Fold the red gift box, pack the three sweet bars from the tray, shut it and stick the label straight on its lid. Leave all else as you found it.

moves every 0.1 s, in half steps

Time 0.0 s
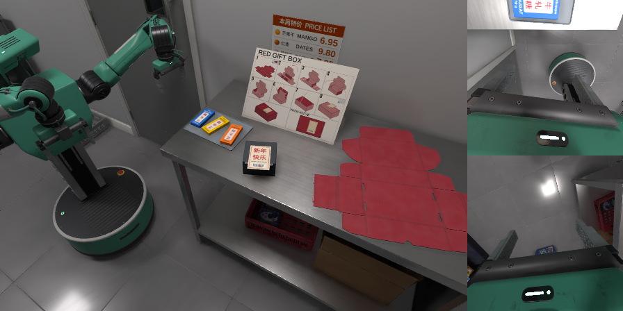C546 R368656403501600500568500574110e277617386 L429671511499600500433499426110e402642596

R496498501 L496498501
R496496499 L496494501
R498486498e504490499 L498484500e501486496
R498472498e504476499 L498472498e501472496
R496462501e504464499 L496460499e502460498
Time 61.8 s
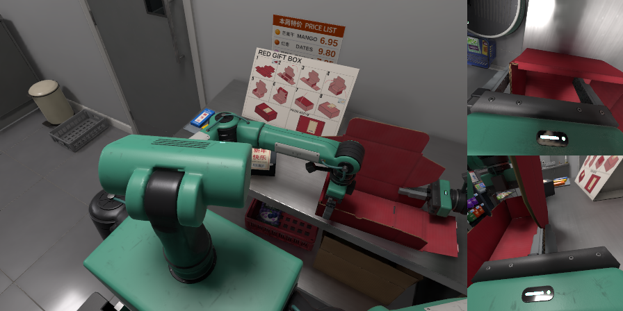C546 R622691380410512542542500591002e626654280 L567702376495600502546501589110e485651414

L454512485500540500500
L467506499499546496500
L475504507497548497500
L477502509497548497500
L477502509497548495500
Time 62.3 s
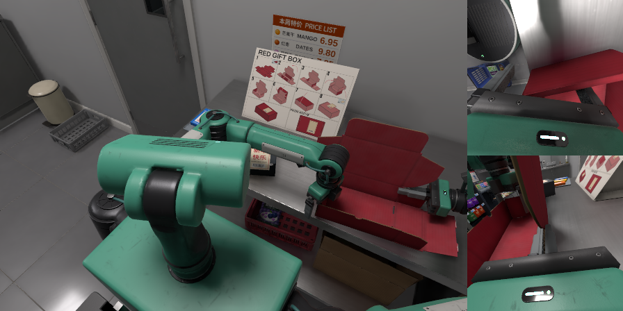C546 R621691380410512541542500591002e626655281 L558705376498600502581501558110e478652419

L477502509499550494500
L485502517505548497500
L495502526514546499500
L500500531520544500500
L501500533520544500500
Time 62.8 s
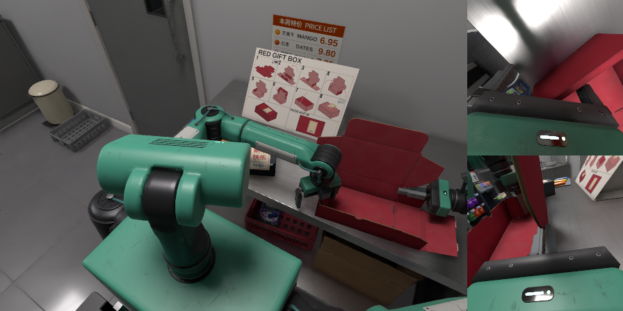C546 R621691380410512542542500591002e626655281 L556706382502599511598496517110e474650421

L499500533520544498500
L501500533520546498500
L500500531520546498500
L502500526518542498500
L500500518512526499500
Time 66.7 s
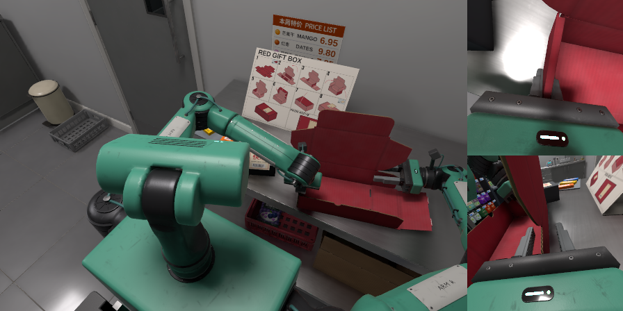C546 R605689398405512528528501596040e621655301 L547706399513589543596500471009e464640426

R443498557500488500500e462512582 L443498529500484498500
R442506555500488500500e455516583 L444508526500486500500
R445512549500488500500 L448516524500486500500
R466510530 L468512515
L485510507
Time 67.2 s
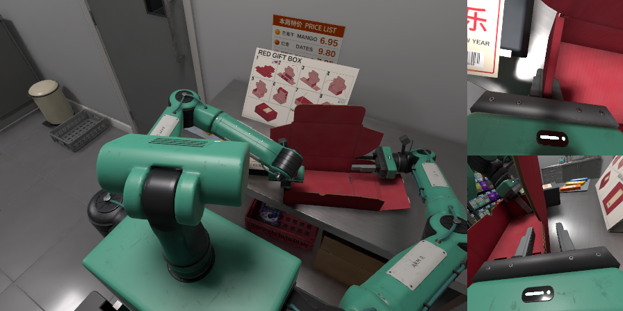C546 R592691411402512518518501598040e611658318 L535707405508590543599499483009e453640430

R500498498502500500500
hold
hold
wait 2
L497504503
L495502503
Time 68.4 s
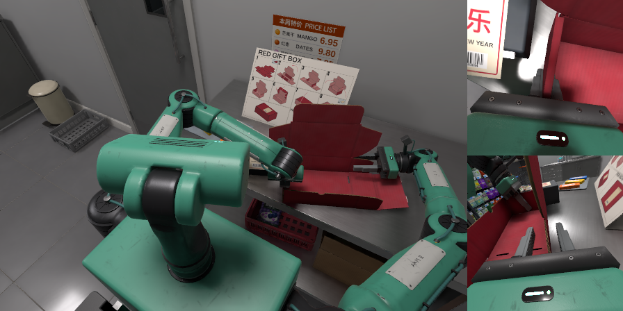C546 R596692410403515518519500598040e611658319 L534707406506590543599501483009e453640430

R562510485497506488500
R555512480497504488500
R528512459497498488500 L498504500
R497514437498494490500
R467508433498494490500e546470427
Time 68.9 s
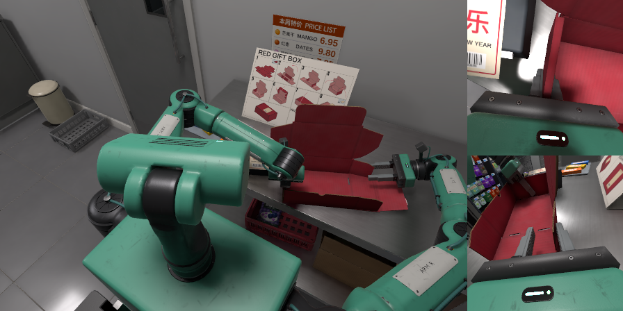C546 R605696400405524518519500598040e615656312 L534707406506590544598502483009e454640430

R447504444498494490500
R432498470498498490500
R425500496498502492500
R426498518500508498500
R430500536501514504500
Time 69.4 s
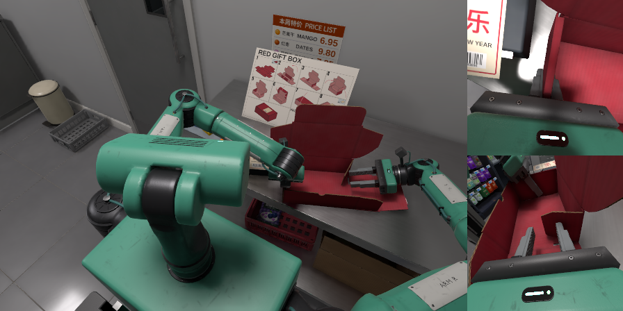C546 R587696398407530520521500598040e622650299 L534707406506590544599502483009e453640430

R442500551502520508500e493512516
R455500557502522510500
R475498538503516505500
R496498511502504502460
R529498482500494498500 L504502499
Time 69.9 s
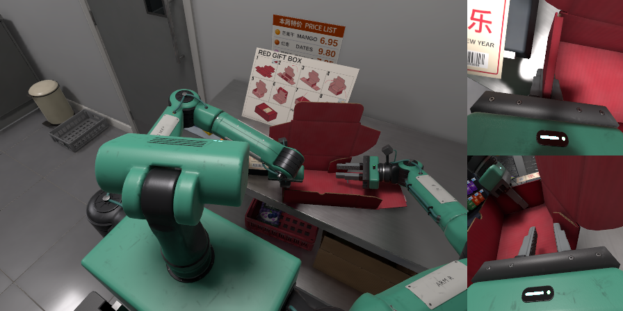C546 R580696406408524532533500594032e621653301 L534707406505590543599502485009e454640430

R561500460499486496500
R578500446499484494500e502494498
R578500442498486492500e503488495
R573498441498488490500
R572496437497490488500
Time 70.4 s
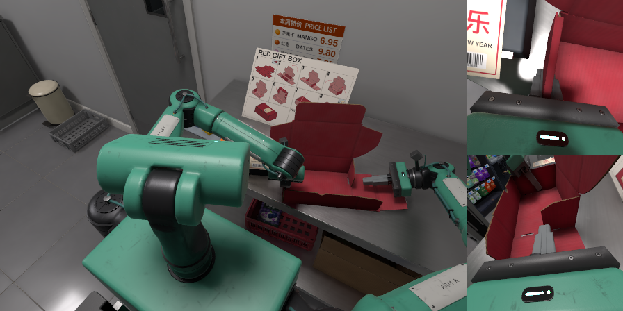C546 R601697392407531520521500598000e622651298 L534707406505590544598502483009e454640430

R570498436496492489500
R566498435496492489500
R536500429497494488500e512478459
R505500419498498490500
R482498418498500490500
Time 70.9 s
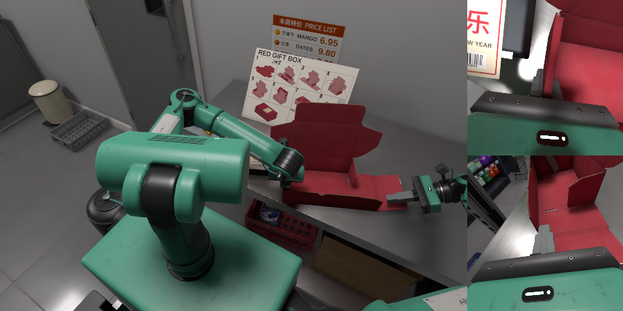C546 R611697372410541515517501599000e626646285 L534707406506590544598502483009e454639430

R472500428498500492500
R455496461499498494500
R443494492
R454492524e500494520
R477494546e494496546
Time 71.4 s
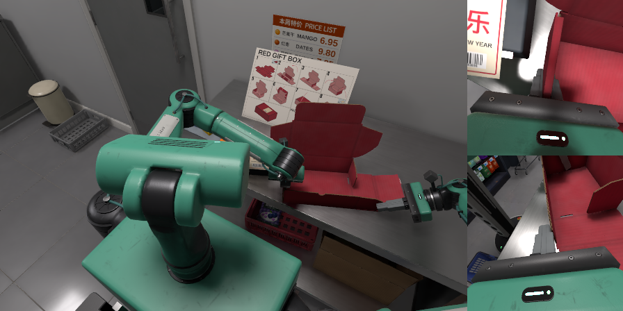C546 R601697367411544514516501599000e628643274 L534707406506590544598502483009e453640430

R488496558
R489496562502496500500
R475498556502494500500
R462496549500492500500
R448496536500490500500
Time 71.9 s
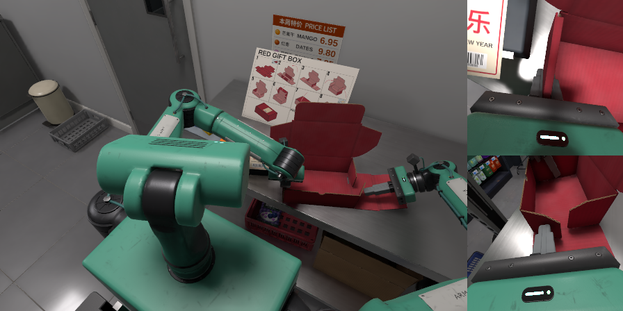C546 R595696383411544509511500599000e625644289 L534707406505590544599502483009e454640430

R438498524500490500500e490500537
R432498507500490500500e493498526
R431498492500490500500e497494513
R437498475500486500500
R447500462500484500500
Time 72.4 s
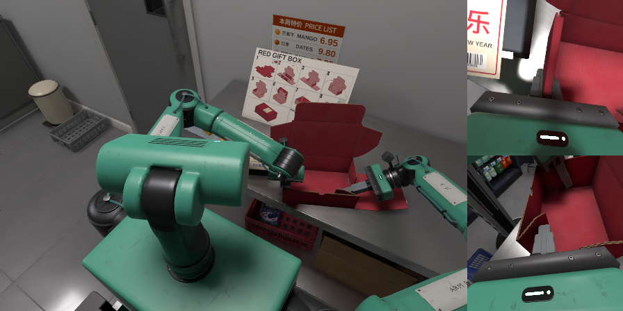C546 R580696383410544500501500600000e624643294 L534707406506590544598502483009e454640430

R467500472500488500500
R494500489500496500500
R529498504500508500500
R563496509500516500500
R580494511500518498500
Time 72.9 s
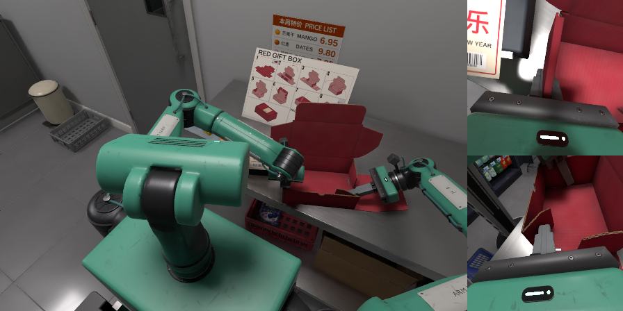C546 R585696381410544503503500600000e625643291 L534707406506590544598502482009e454640430

R583494513500518492500e502492498
R579488514498514482500e498476502
R578482512496510470500e496462509
R582480509495508466500
R588480508497506468500
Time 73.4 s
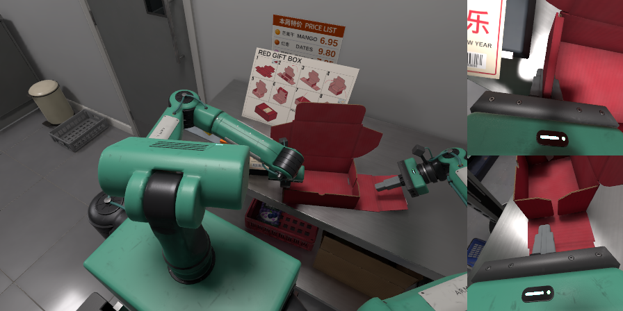C546 R608692384422562511515501599000e625637290 L534707406506590543598502483009e453640430

R596482500497504476500
R600490491497504484540
R607492485498502490540e490506537
R603494484501500494540e486510550
R561496489499500496540
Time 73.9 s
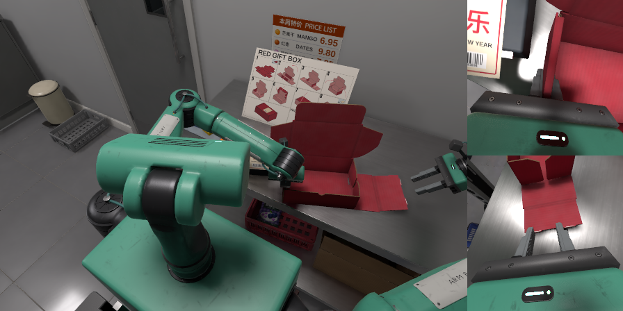C546 R636690381430571512517500599051e623635297 L534707406506590544598502483009e454639430

R517500494500500498540
R498498498500498500540
R496498499500498500530
hold
hold
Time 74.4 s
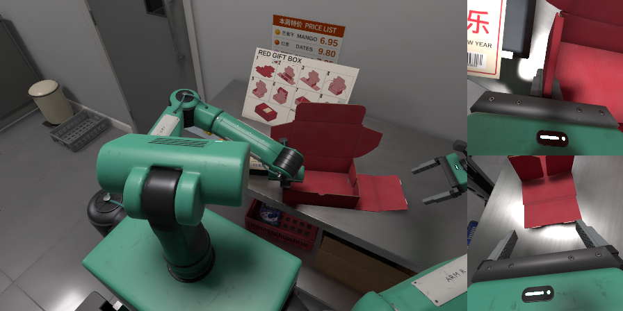C546 R636690381430571511516500599110e622636299 L534707406506590544598502483009e454640430

hold
R496516499 L498496500503500495500
R495536497 L498490500503500493500
R493544495500502500500 L498484500502500491500
R493538495 L498480500500500490500
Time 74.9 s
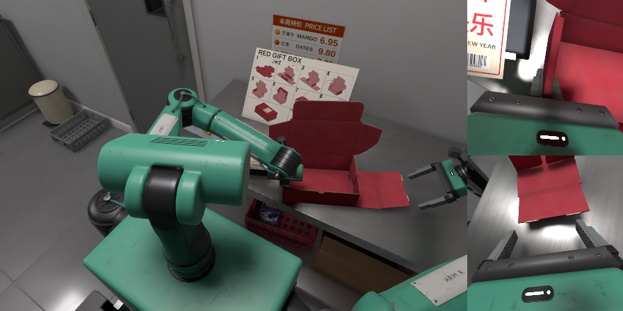C546 R636697381430571511516501599110e622639299 L534706406509589544599499483009e452639431

R495524497 L496480499500500490500
R494506499 L496482499500500492500
R480498502
R464496504 L498494500500500498500
R458494503
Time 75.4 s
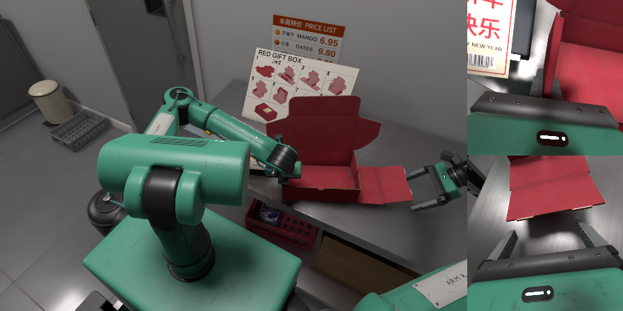C546 R631700381430571511517500599110e623640297 L534703406513589544598494483009e449638431

R457486501502500500500 L498498498
R461466498503500503500 L498506498500500502500
R462446494505498505500e504474483 L498512498501500504500
R458440493515484501500 L500514498501500506500
R449450493527472494500 L498514500502500508500
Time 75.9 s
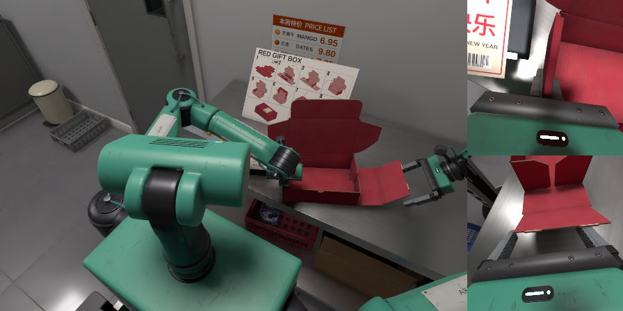C546 R621690380429569512509492599110e625634289 L534705406510589544598498482009e451639431

R450460496533466491500 L498514500502500508500
R454466498532464487500 L500514498502500508500
R459472501532464485500
R462476504531464483500
R465484508531464481500
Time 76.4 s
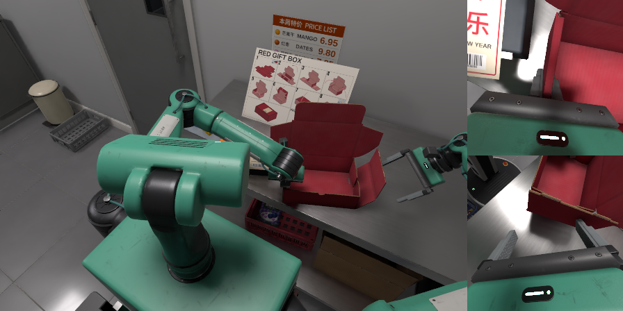C546 R610682381435575511474465590110e626630284 L534707406507589544598502482009e453640430

R463486510531464481500
R466490513530468479500e498490502
R469494517530468479500e497488507
R469496519530468477500
R470498521530468477500
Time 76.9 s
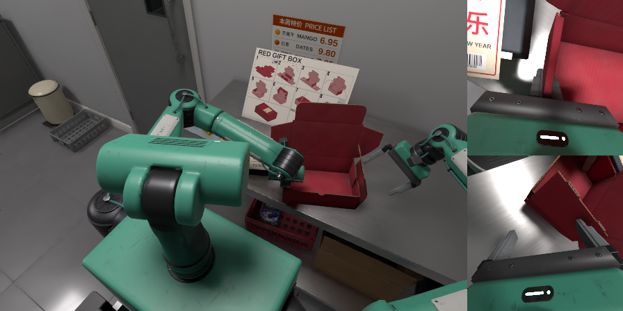C546 R602681385447584516442451565110e625627283 L534707406506590544598502482009e454639430

R474500522529470473500 L496504499502498500500
R477502525526470470500
R479502525524470468500
R481504525524470468500
R483508526523472466500e494484518
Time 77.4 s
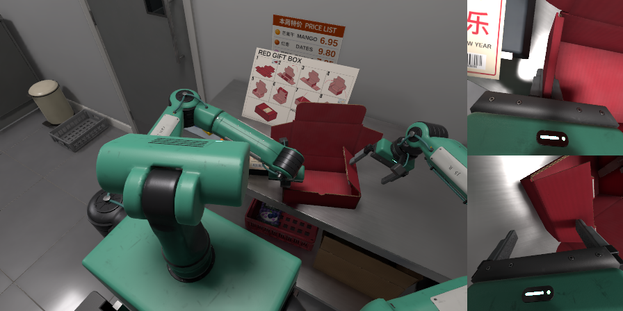C546 R597682392466591525415459533110e625626285 L534707406506590544598502482009e454640430

R481512527521474463500
R482518529520478461500
R484522528518482459500
R491528523517492457500
R496532519517500457500
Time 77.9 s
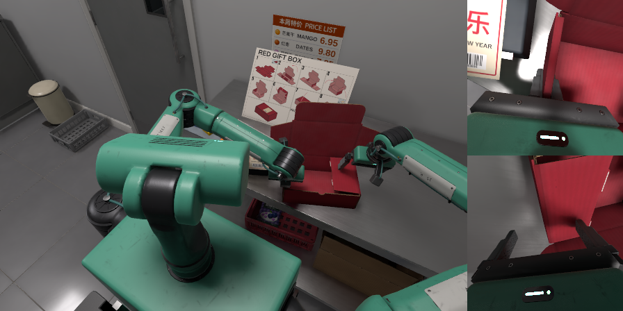C546 R594689399497593538402491515110e623621290 L534707406505590543599502483009e454640430

R505538513516504470500
R513544512513504485500
R524550505507502494500
R527546500503502497500e503520503
R520530498
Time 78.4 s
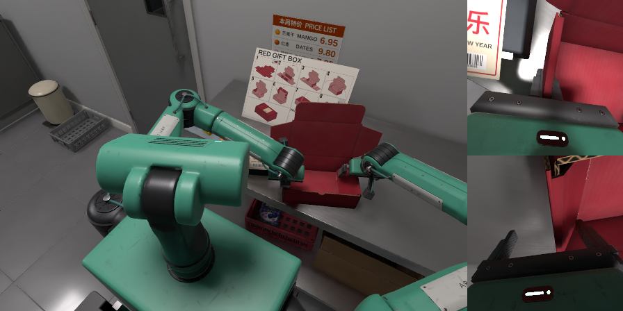C546 R598700401507589545401500517110e623624292 L534707406505590543599502483009e454640430

hold
hold
hold
R490500502500500498460
R482504504500500498460
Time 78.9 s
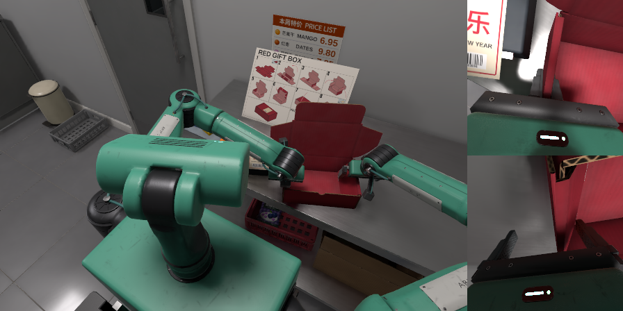C546 R598701401508589545401500517100e623624292 L534707406505590544599502483009e454640430

R478506505500500500460
R480504504500500500460
R481504506500500498460
R489506504500500498460
R503508503500502498478
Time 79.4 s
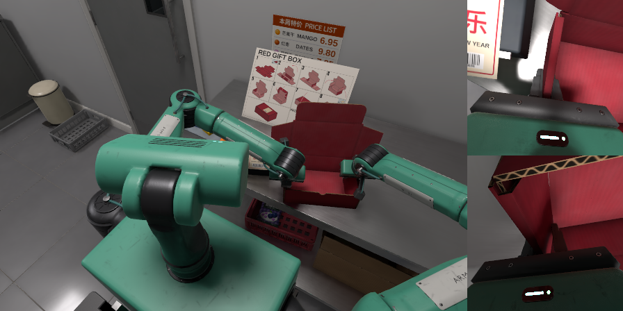C546 R592702403505589545401498516023e622624296 L535707406505590543599502483009e454640430

hold
hold
hold
hold
hold
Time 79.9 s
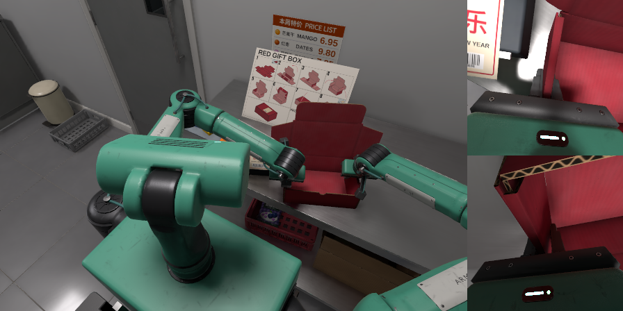C546 R592702403505589545401497517019e622625295 L535707406505590543599502483009e454640430

hold
hold
hold
R502508500500500492510
R502506500500500492507
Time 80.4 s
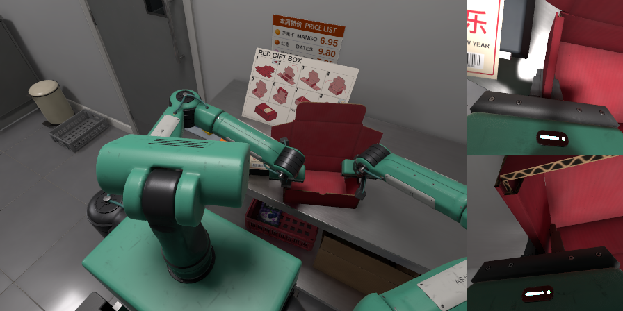C546 R592702403505589545401498517027e622625295 L535707406505590543599502483009e454640430

hold
R498496500 L494502501
R500494498499500496500
hold
hold
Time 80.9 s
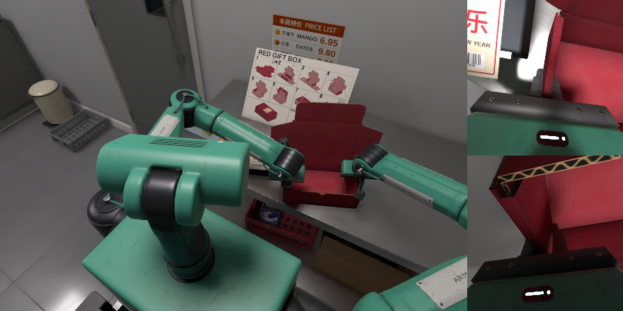C546 R592702403507589545401500517025e622624296 L535707406506590544599502483009e454640430

R498498500500500498483
hold
hold
hold
hold
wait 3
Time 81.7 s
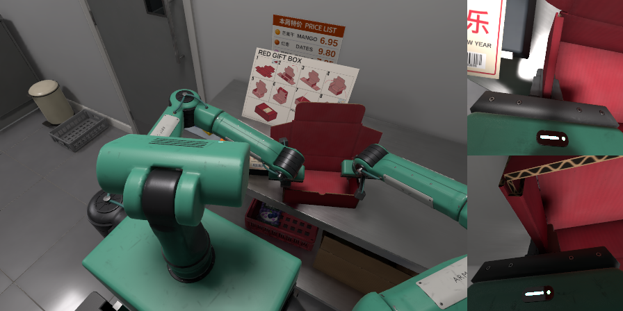C546 R593702403508589544401501517009e621624296 L534707406505590543599502483009e454640430

R496504499 L498506500504502499505
R496510499 L498510500502500500500
R496516499 L498514498
R496522499 L496518499502500500500
R498528500500500502500 L496520499
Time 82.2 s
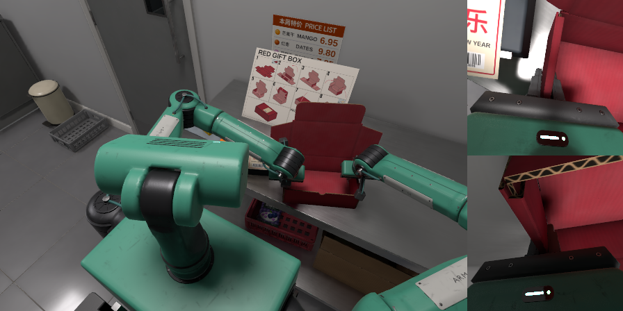C546 R593703403508589545401501517009e622625296 L535707406506590543599502484014e453640430

R498534500 L498522500502500502500
L498522500
hold
hold
R498522500500500500521 L497518503508500500493
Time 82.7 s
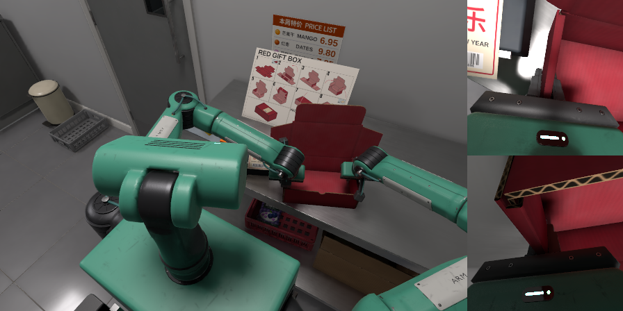C546 R593704403508589545401500517009e622626297 L535708405505592540599502484014e453641430

R498520500 L497514503
R498508500 L498510502508500498500
R498496500 L498508502
R500484500 L498504502
R498478500 L498502502
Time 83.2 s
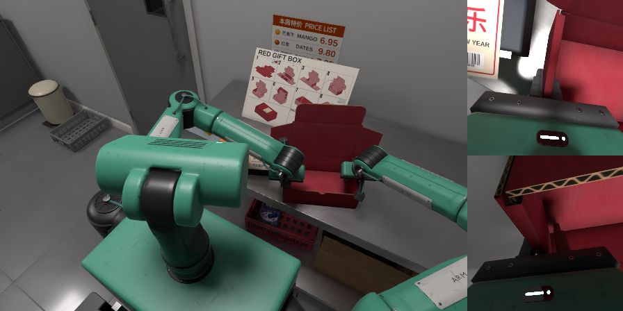C546 R593704403508590544401500517031e622626296 L534708405505591540599502484009e453641430

R498482500 L498500502
hold
hold
R498498498
R499498496500502500500 L501502504506502499500
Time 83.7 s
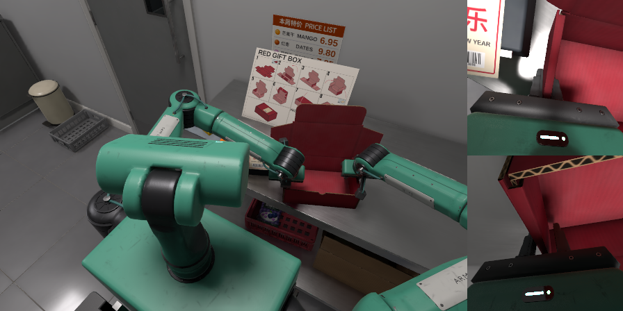C546 R593701403508589545401500517031e622625296 L534708405505591541599502483009e454640430

R505490487500512500500e499490496 L510494516506512499500
R513486475500524500500e501484487 L521488530506524499500
R514488468500532500500 L528488533503532497500
R511494467500532500500 L529492529502534498500
R513498466500532500500 L529496529502532498500
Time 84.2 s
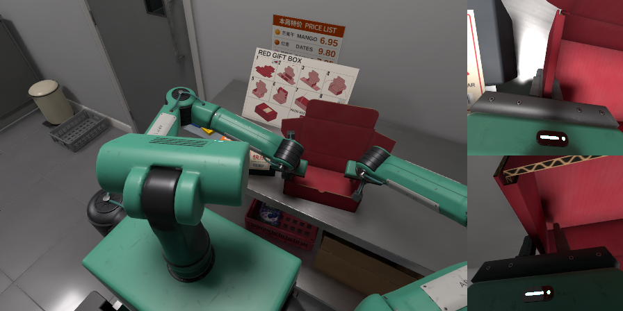C546 R597699396518589542408500540031e622622292 L541706413515590540591502460009e451638431

R513498466500532500500 L531496530502530498500
R509500467500532500500 L533498528502530498500
R504500471500532498500 L534498523502532498500
R502498471500532498500 L536496523502532498500
R502498471500532500500 L538498523502532498500
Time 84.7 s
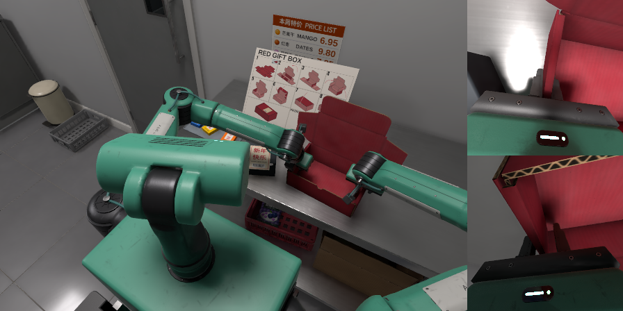C546 R599700388529589535423500563031e623621290 L550706419526590535578502437009e449638431

R502506471500530500500 L538504523502530498500
R500512471500528500500e496500511 L535512521500528500500
R498510482500518500500 L521508512500518500500
L505504505
R498500498498502500500
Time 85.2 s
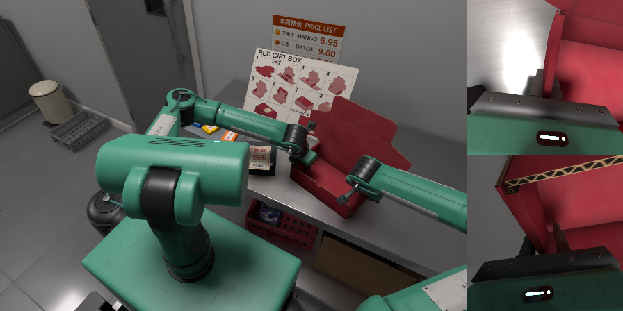C546 R600702383535589529436499577031e623621290 L557707423531590529564502423009e451639431

hold
hold
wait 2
R498498502
R497498507500498500500 L495504505 B499501498
R496498511 L492504510502498498500 B498502495
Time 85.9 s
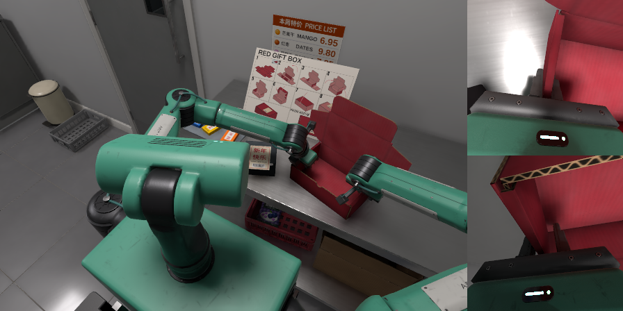C546 R600701383535589529437500577031e622621291 L557707423531591528564502423009e451639431

R495498515500496500500 L489504515502496498500 B497503492
R492498522 L488502519503494495500 B496504489
R491498526500494498500 L484502522503494495500 B495505487
R493498532500492498500 L483504524502494498500 B494506485
R493498534502492500500 L482504529502492498500 B494506483
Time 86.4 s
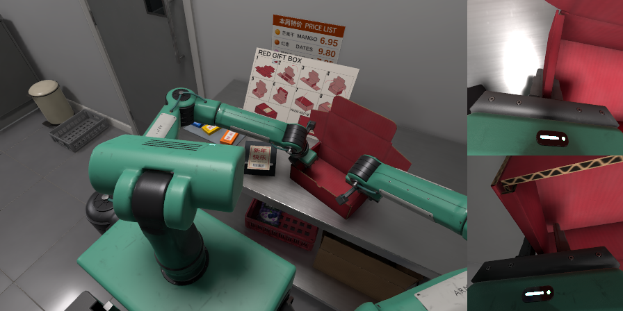C546 R600701383535589529436500577031e618621289 L557707423532591528564502423009e451639432

R490500539502492500500 L478504531502492498500 B493507481
R488498541500492500500 L479504533503492497500 B493508480
R489498545500492500500 L477504534503492497500 B492509479
R490498547500492500500 L475504536502490498500 B492509478
R490498547500490500500 L474504538502490498500 B492509477
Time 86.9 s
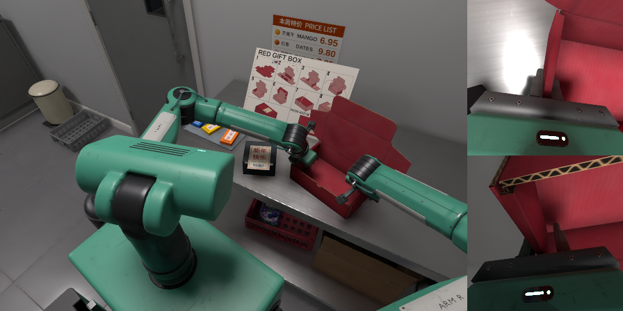C546 R599702384535589529436500577031e610622285 L557707423531591528564502423009e451639433

R488498550500490500500 L474504538503490497500 B491509476
R488500550500490500500 L474504538503490497500 B491509476
R488498548502490500500 L473504536502490498500 B492509477
R491496545502492500500 L475504536502490498500 B492509478
R491498543500492500500 L475504536502492498500 B492508479
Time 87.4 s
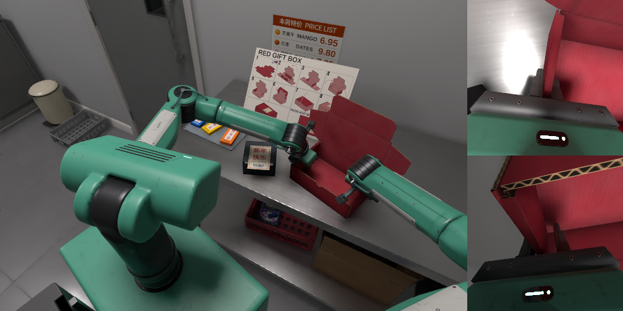C546 R600702384535589529436500577031e600624282 L557707424532591528564502423009e452639436

R488498541500492500500 L477504534503492497500 B492507480
R490498539500492500500 L478504529503492497500 B493507481
R493500534500492500500e489502533 L481504525502494500500 B494507482
R494498530502494500500 L482504522502494500500 B495506485
R493498526502496498500 L484504520502494498500 B495505487
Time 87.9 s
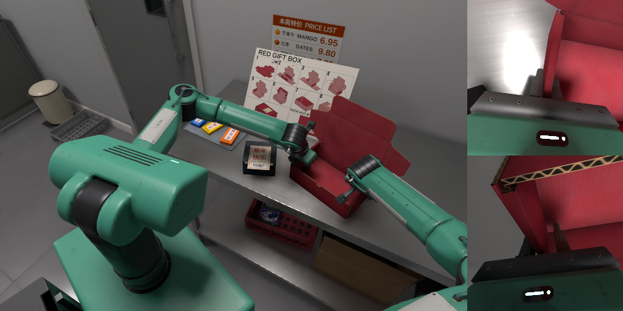C546 R599702384534589529436500577031e592624280 L557707424531591528563502423009e452639437

R496498519500496498500 L487504517 B496504490
R495498513500496500500 L488504513502498498500 B497503492
R498498509 L491504508 B498502495
L493504506502498500500
R498498500
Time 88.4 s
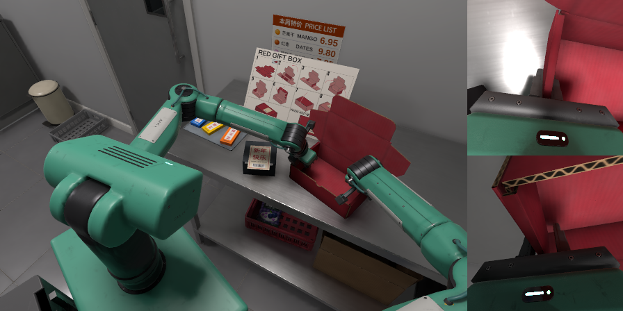C546 R599702384535589529436500577031e589625279 L556707424532591528564502423009e452639438

hold
hold
R498496498 L498496498500500500521
hold
R500498498500498500500 L498492498501498494500
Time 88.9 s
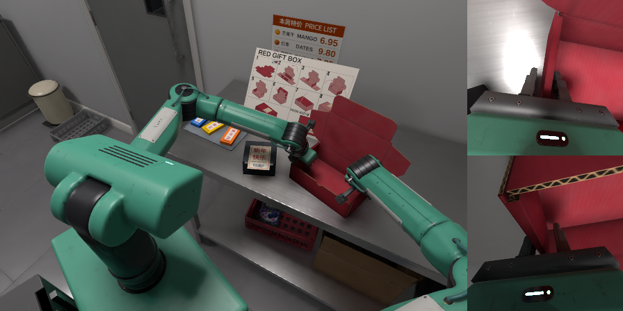C546 R599701384535589529436500577031e589625279 L556707424531591528564502423030e452639438

R497494495500496500500 L498484498502498491500
R487460486497498503500 L492452493499498496500
R477422476495500507500 L488418492497500503500
R471400469494502510500 L482400494493500508500
R472404465495508513500 L474406502492500510500
